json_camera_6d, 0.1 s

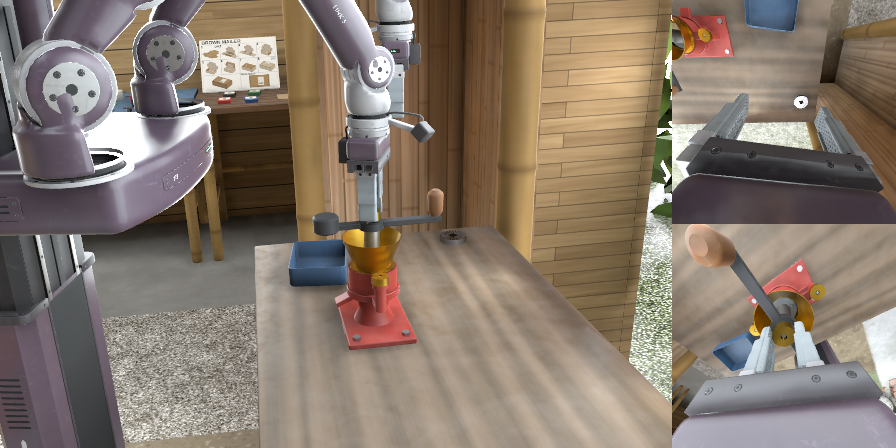R 55 -23 1064, 4 94 35, -26 35 -90, 30. L 114 -226 1273, 4 94 35, 8 -35 93, 94. Base. Camera 552, -5 -94 -35
{"right": {"position": [0.055, -0.023, 1.064], "rotation": [0.965, 0.055, -0.255, -0.258, 0.346, -0.902], "gripper": 0.030}, "left": {"position": [0.114, -0.226, 1.273], "rotation": [-0.996, 0.011, 0.090, 0.080, -0.352, 0.932], "gripper": 0.094}, "base": [0.000, 0.000, 0.000]}

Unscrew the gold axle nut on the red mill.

{"right": {"position": [0.055, -0.024, 1.064], "rotation": [0.971, -0.122, 0.204, 0.234, 0.335, -0.913], "gripper": 0.018}, "left": {"position": [0.114, -0.226, 1.273], "rotation": [-0.996, 0.011, 0.090, 0.080, -0.353, 0.932], "gripper": 0.094}, "base": [0.000, 0.000, 0.000]}
